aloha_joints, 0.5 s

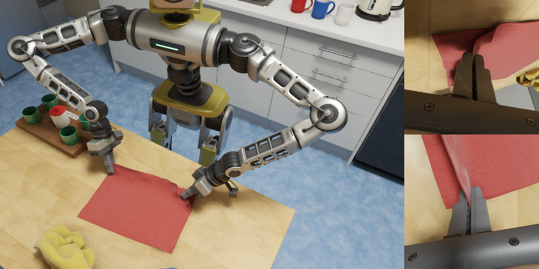R joints 80 49 -122 126 -147 47 9, 352 -120 829, 33 30 -89, 94 0 35, 2. L joints 73 68 -120 120 -118 14 -36, 341 161 830, 27 -61 -74, 94 0 34, 2. Torso joints 447. Base. Camera 832 422 1691, -64 -27 -72, -40 92 1
[1.280, 1.185, -2.097, 2.102, -2.066, 0.244, -0.634, 0.02, 1.397, 0.851, -2.137, 2.204, -2.568, 0.814, 0.153, 0.02, 0.447, 0.000, 0.000, 0.000]

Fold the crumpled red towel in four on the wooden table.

[1.276, 1.186, -2.096, 2.100, -2.070, 0.242, -0.632, 0.30, 1.396, 0.857, -2.138, 2.202, -2.566, 0.801, 0.149, 0.30, 0.447, 0.000, 0.000, 0.000]
